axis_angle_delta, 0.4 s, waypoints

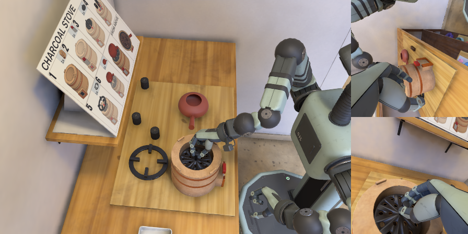R 534 20 168, 36 31 -88, 72 -69 5, 7, tips 12 30 104, 20 49 105, 5 50 105, -9 36 48. L 410 232 192, 60 -14 -78, 23 97 0, 25, tips 12 -14 104, 13 -65 105, 5 -37 62, -9 -34 56. Base. Camera 694 575 1128, -9 -60 -80, -99 15 0

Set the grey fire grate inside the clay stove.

right position: 0.0 0.0 -1.4; rotation: 0.58 -0.76 -0.29 0.2; gripper: 0.0; thumb: 0.0 -0.1 0.0; index: 0.0 0.1 0.0; middle: 0.0 0.1 0.0; ring: 0.0 0.0 -0.1
left position: 0.0 0.0 0.0; gripper: 2.4; thumb: 0.0 -0.1 0.0; index: 0.0 0.0 0.0; middle: 0.0 0.0 0.0; ring: 0.0 0.0 -0.1
base: 0.0 0.0 0.0
